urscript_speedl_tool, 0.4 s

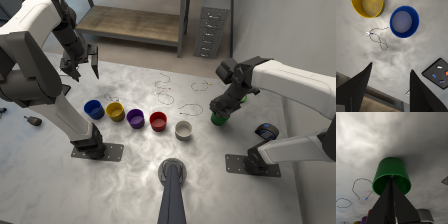R 226 572 322, -21 97 -10, 56 3 -83, 3. L -318 482 429, 0 100 4, -98 1 -18, 75. Camera 628, 0 87 50, 100 0 0

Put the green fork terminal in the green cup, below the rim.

speedl(in_tool([0.004, 0.016, 0.023, -0.04, -0.04, 0.05]), a=5) # right
rq_move(193) # right
speedl(in_tool([0.000, 0.000, 0.000, 0.00, 0.00, 0.00]), a=5) # left
rq_move(0) # left
